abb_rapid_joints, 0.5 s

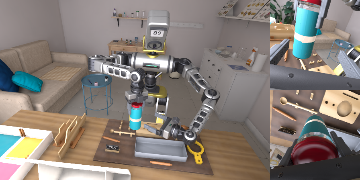R joints 100 19 -92 90 -80 91 -146, 446 -36 229, 0 0 -100, -60 80 0, 65. L joints 71 33 -95 62 -5 83 -112, 451 56 183, -40 -92 0, -92 40 0, 110. Torso joints 385. Base. Camera 1109 69 720, -87 -15 -48, -19 98 4
T_ROB_R: MoveAbsJ [100.4,19.3,-92.4,90.3,-80.2,91.0,-146.2], vmax, fine, tool0;
T_ROB_R: g_MoveTo 65.5;
T_ROB_L: MoveAbsJ [70.6,33.2,-95.1,62.2,-4.6,82.7,-111.6], vmax, fine, tool0;
T_ROB_L: g_MoveTo 110.0;
Set_torso [384.7];
Set_base [0.0,0.0,0.0];

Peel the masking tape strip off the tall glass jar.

T_ROB_R: MoveAbsJ [100.6,19.1,-92.4,90.5,-80.4,91.1,-145.9], vmax, fine, tool0;
T_ROB_R: g_MoveTo 56.0;
T_ROB_L: MoveAbsJ [70.7,28.9,-95.0,60.2,-5.7,84.3,-110.8], vmax, fine, tool0;
T_ROB_L: g_MoveTo 73.3;
